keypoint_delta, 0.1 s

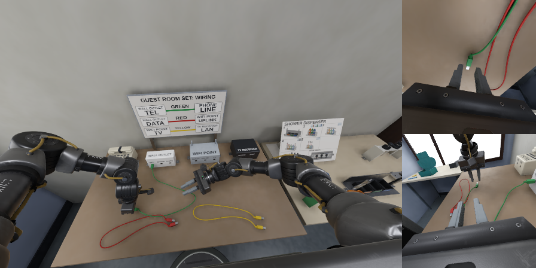R -81 655 278, -90 26 -35, -36 0 93, 23. L -339 718 222, -25 97 -3, 11 0 -99, 28. Base. Camera 1621, 0 70 71, 100 0 0

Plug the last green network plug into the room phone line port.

R500500500 L500521500500500500500500500 B500500500
